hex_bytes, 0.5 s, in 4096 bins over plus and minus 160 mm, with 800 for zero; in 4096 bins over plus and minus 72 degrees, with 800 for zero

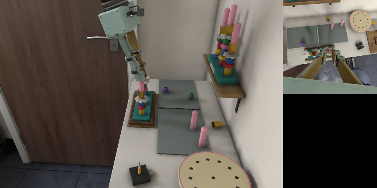R -6 382 732, 32 94 -12, -34 0 -94, 19. Base. Camera 599, 0 54 84, 100 1 0

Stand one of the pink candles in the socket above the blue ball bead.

7C37FF89F800800800ED4800800800
